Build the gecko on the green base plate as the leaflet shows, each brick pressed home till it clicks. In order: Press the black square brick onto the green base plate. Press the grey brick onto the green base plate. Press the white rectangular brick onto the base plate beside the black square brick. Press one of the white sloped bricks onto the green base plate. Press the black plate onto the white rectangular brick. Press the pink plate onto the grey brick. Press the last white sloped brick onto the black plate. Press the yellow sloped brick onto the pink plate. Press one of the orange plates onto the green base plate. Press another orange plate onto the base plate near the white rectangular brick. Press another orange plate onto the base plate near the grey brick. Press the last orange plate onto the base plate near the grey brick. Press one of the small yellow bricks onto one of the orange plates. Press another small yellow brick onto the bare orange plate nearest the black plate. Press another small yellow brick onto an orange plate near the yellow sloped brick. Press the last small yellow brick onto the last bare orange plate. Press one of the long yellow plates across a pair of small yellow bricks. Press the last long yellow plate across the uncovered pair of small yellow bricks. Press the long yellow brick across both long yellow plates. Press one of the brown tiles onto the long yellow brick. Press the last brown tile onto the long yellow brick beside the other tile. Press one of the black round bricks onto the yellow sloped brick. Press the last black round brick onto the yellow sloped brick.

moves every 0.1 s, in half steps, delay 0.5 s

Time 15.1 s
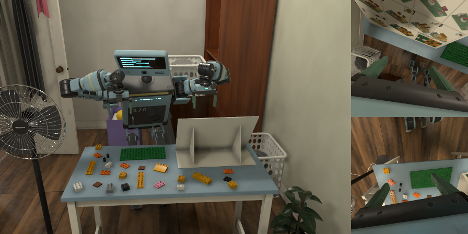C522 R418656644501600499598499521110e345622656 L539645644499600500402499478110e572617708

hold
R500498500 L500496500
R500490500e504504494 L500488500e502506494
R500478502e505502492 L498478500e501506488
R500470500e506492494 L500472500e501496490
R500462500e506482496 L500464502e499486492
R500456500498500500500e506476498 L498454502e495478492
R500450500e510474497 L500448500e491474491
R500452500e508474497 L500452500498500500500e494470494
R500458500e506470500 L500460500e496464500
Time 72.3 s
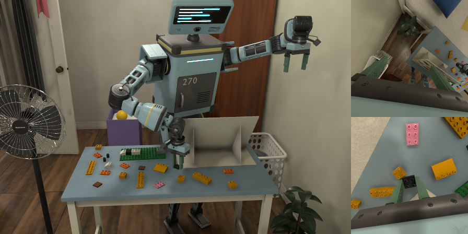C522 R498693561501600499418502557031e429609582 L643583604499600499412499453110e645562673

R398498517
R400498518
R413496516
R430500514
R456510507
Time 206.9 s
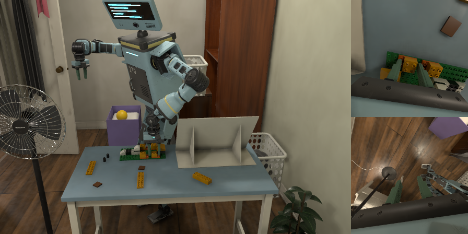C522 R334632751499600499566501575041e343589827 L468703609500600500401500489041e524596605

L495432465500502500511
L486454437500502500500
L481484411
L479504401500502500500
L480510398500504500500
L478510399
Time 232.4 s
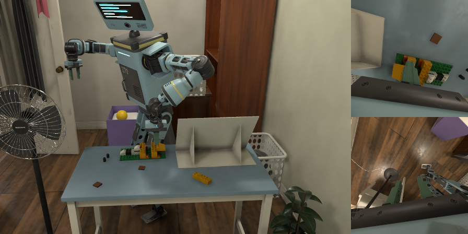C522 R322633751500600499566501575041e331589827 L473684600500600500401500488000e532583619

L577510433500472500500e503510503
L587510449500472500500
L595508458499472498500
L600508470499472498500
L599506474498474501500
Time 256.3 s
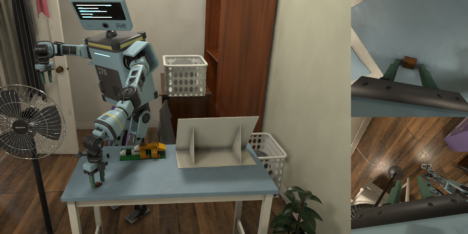C522 R283632725500600499550501587041e278589801 L406707544500600500548500588052e440620606

L500500500500500500460
L500500500500500500460
L500500500500500500469
hold
hold
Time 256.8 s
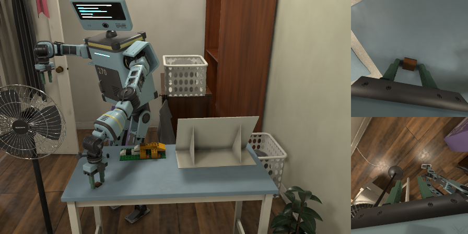C522 R283632725500600499550501587041e278589801 L406708544500600500549500587043e439621606

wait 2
L505476505500498500500
L513452514500494500500
L528450532500490500500
L537464552502488500500e601460495
L548474565502486502500e602460505
L553478574502482502500
L561478581502482500500
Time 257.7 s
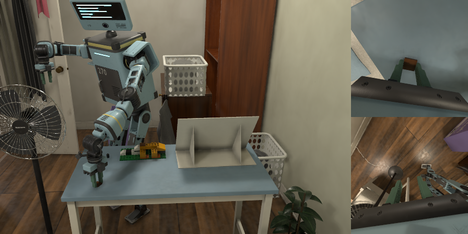C522 R283633725500600499550501587041e278589801 L407704545500600499547501588031e446617604

L563484584502482500500
L561482583502482500500
L561482583502480500500
L563482583502480500500
L563482583500482500500
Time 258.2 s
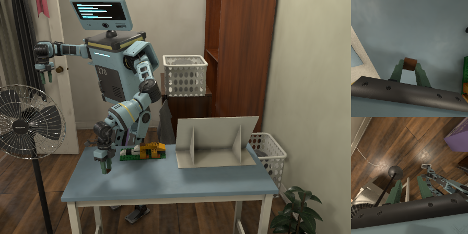C522 R283632725500600499550501587041e278589801 L417696558499600499537501593031e469609605

L563482583500482500500
L561482583502482500500
L561482581502482502500
L561482581502482502500
L561482581502482500500e548452555
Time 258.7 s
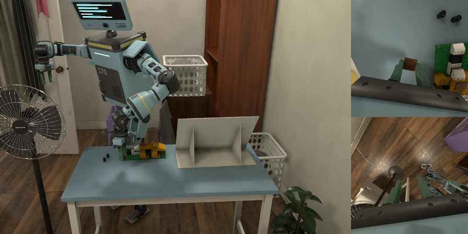C522 R283633725500600499550501587041e278589801 L433691580500600499520501598031e492599614

L561486581500482500500e542456558
L553496574500482500500e533462549
L545510561502486500500e520476533
L531522541502490500500e508490513
L516528520
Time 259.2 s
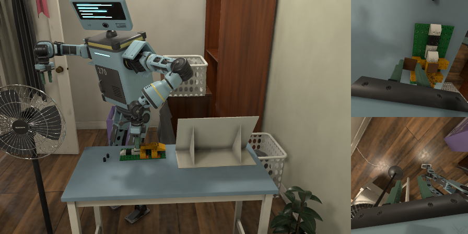C522 R283632725500600499550501587041e278589801 L451685605500600499502501600031e510583629

L505526507500498500500
hold
L500502500
hold
hold
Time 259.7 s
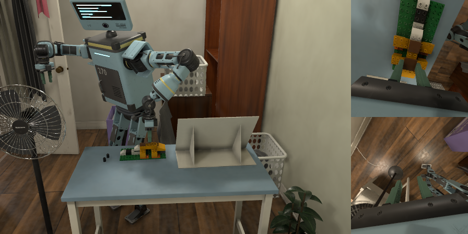C522 R283632725500600499550501587041e278589801 L463687621500600500489500599031e514578636

L500502498
L502506498
L502510500
L502512500
L500510500
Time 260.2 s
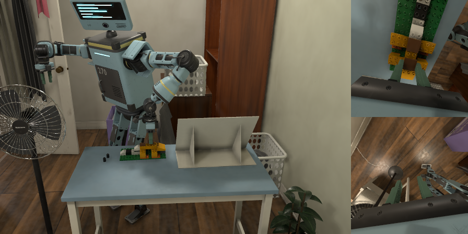C522 R283632725500600499550501587041e278589801 L463690621500600499488501599031e514579636

L500508500
L500508500
L500508500
L502512500
L502516502
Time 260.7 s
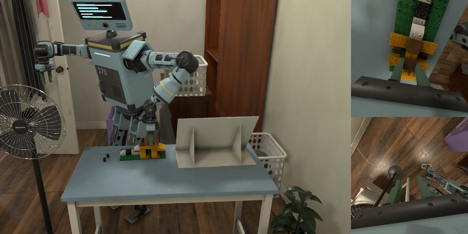C522 R283632725500600499550501587041e278589801 L463692621499600499488501599031e513580634

L502518502
hold
L502518502502500500500
hold
L500516502
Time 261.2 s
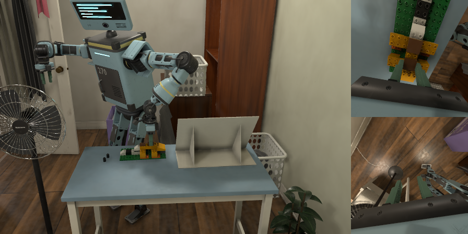C522 R283633725500600499550501587041e278589801 L463692621500600499488501599031e513580634

L500504500
L500494500500500500500
L502490500
L502490502500500500500
L502498502
L500504500
L500508498
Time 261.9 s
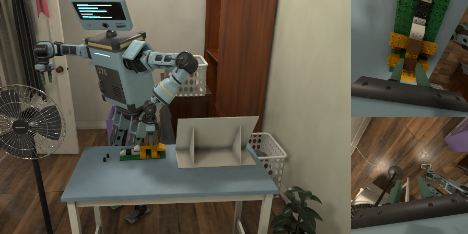C522 R283633725500600499550501587041e278589801 L464692621500600499488501599031e513580634

L500506498
L500506500
hold
L502502500
hold
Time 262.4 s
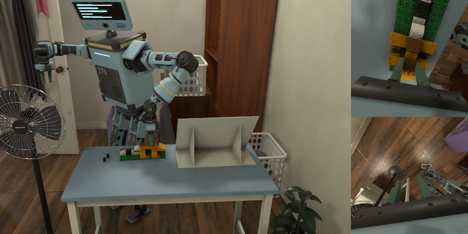C522 R283632725500600499550501587041e278589801 L464692621500600499488501599031e513579634

L500502502
hold
L498500500
L498500498
L500500498
L502502500
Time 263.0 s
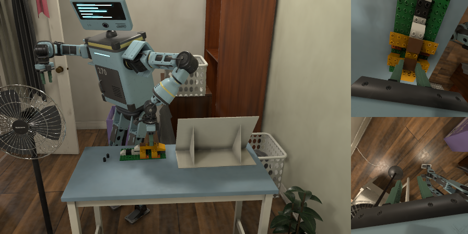C522 R283632725500600499550501587041e278589801 L464693621500600499488501599031e513580634

hold
L500504502
L500508502
L500512502
L500512502
L500510502502500500500
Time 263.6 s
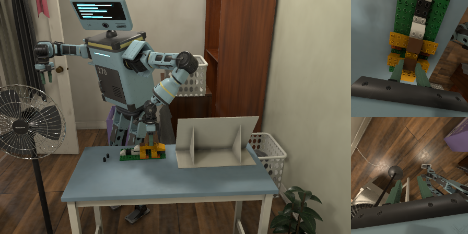C522 R283632725500600499550501587041e278589801 L464693621500600499488501599031e513580634

hold
hold
L500512502
L500516502
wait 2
L500510502
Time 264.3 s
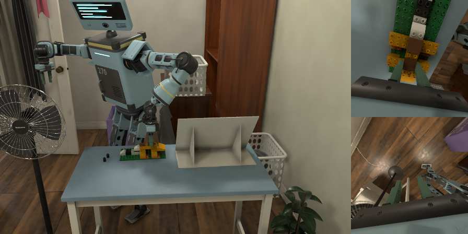C522 R283633725500600499550501587041e278589801 L464693621500600499488501599031e513580633

L500504502
L500502502
hold
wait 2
L500502500502500500510
L500502500502500500509
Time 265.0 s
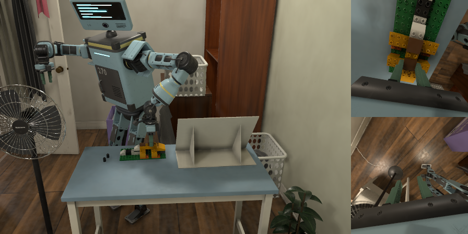C522 R283633725500600499550501587041e278589801 L464693621500600499488501599031e512580633

hold
hold
hold
hold
L493474497
L481450493500498500485
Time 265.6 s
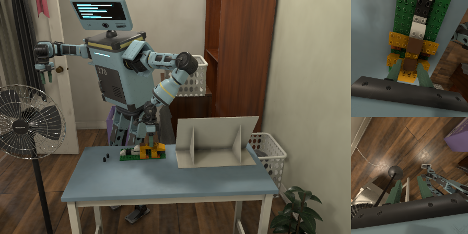C522 R283632725500600499550501587041e278589801 L464694621500600500488500599040e512581633

L449458484
L416480472500496500500
L401498464500496500500
L398506463500496500500
L397510465500496500500
L397512467500494500500
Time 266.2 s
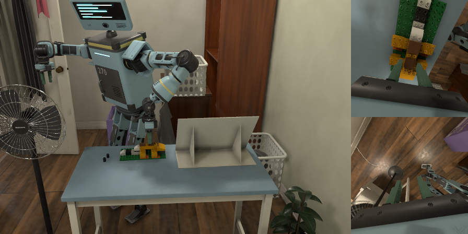C522 R283632725500600499550501587041e278589801 L459686619500600500487500599025e513579634

L397512465
L401512464498496500500e419546451
L401514466498496500500
L405516468498496500500
L420526473500496500500
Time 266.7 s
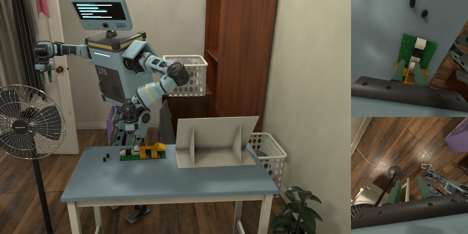C522 R283632725500600499550501587041e278589801 L431688609500600500483500598025e498595618

L440536480500496500500
L466538490
L489532496
L500518500
hold
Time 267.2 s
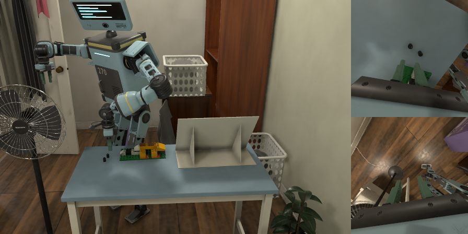C522 R283632725500600499550501587041e278589801 L406692601500600500479500598025e476607607

hold
hold
L502512500
L502522498
L500524498
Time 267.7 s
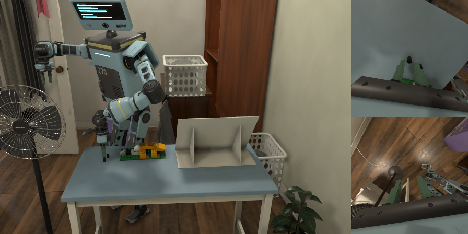C522 R283632725500600499550501587041e278589801 L401699599500600500478500598025e470611606

L500522498
L500518500
L500514500
L500508500
hold
L500502500
